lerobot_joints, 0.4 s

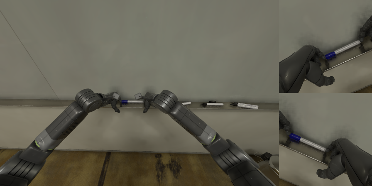R joints 72 21 -49 103 27 -82 62, 634 -31 811, 20 29 -94, 98 -3 20, 40, tips 15 9 125, 14 85 125, 6 43 74, -10 40 66, -22 39 60. L joints 68 33 -40 106 37 -77 50, 635 121 813, 18 -29 -94, -98 2 -20, 40, tips 15 -9 125, 14 -84 125, 7 -44 74, -10 -40 66, -21 -39 60. Torso joints 122. Base. Head 0 21. Camera 225 0 1205, 81 0 -59, 0 -100 0
{"right_j1.pos": 72.4, "right_j2.pos": 21.1, "right_j3.pos": -49.0, "right_j4.pos": 102.9, "right_j5.pos": 27.0, "right_j6.pos": -81.8, "right_j7.pos": 61.6, "right_grip.pos": 41, "right_thumb_x.pos": 15.3, "right_thumb_y.pos": 9.2, "right_thumb_z.pos": 124.5, "right_index_x.pos": 13.9, "right_index_y.pos": 84.6, "right_index_z.pos": 124.9, "right_middle_x.pos": 5.9, "right_middle_y.pos": 43.3, "right_middle_z.pos": 74.4, "right_ring_x.pos": -10.0, "right_ring_y.pos": 40.1, "right_ring_z.pos": 65.8, "right_little_x.pos": -21.7, "right_little_y.pos": 39.0, "right_little_z.pos": 59.6, "left_j1.pos": 67.9, "left_j2.pos": 32.9, "left_j3.pos": -40.4, "left_j4.pos": 106.0, "left_j5.pos": 37.4, "left_j6.pos": -76.7, "left_j7.pos": 50.4, "left_grip.pos": 42, "left_thumb_x.pos": 15.4, "left_thumb_y.pos": -8.8, "left_thumb_z.pos": 124.5, "left_index_x.pos": 14.0, "left_index_y.pos": -84.2, "left_index_z.pos": 125.4, "left_middle_x.pos": 6.6, "left_middle_y.pos": -43.5, "left_middle_z.pos": 74.1, "left_ring_x.pos": -9.9, "left_ring_y.pos": -40.2, "left_ring_z.pos": 66.2, "left_little_x.pos": -21.0, "left_little_y.pos": -38.8, "left_little_z.pos": 59.5, "t1.pos": 122.0, "forward.pos": 0.0, "left.pos": 0.0, "turn_left.pos": 0.0, "pan.pos": 0.0, "tilt.pos": 20.7}

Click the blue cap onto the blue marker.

{"right_j1.pos": 73.4, "right_j2.pos": 18.8, "right_j3.pos": -49.6, "right_j4.pos": 100.0, "right_j5.pos": 26.6, "right_j6.pos": -81.1, "right_j7.pos": 61.0, "right_grip.pos": 41, "right_thumb_x.pos": 15.1, "right_thumb_y.pos": 9.8, "right_thumb_z.pos": 124.5, "right_index_x.pos": 16.9, "right_index_y.pos": 83.7, "right_index_z.pos": 125.9, "right_middle_x.pos": 6.0, "right_middle_y.pos": 43.3, "right_middle_z.pos": 74.5, "right_ring_x.pos": -10.0, "right_ring_y.pos": 40.0, "right_ring_z.pos": 65.8, "right_little_x.pos": -21.5, "right_little_y.pos": 39.1, "right_little_z.pos": 59.7, "left_j1.pos": 68.9, "left_j2.pos": 30.7, "left_j3.pos": -41.3, "left_j4.pos": 103.8, "left_j5.pos": 36.4, "left_j6.pos": -76.3, "left_j7.pos": 50.1, "left_grip.pos": 41, "left_thumb_x.pos": 15.4, "left_thumb_y.pos": -8.9, "left_thumb_z.pos": 124.5, "left_index_x.pos": 15.8, "left_index_y.pos": -84.3, "left_index_z.pos": 125.3, "left_middle_x.pos": 6.6, "left_middle_y.pos": -43.3, "left_middle_z.pos": 73.4, "left_ring_x.pos": -10.0, "left_ring_y.pos": -40.1, "left_ring_z.pos": 65.8, "left_little_x.pos": -20.6, "left_little_y.pos": -38.8, "left_little_z.pos": 59.6, "t1.pos": 122.0, "forward.pos": 0.0, "left.pos": -0.2, "turn_left.pos": 0.0, "pan.pos": -0.1, "tilt.pos": 20.7}
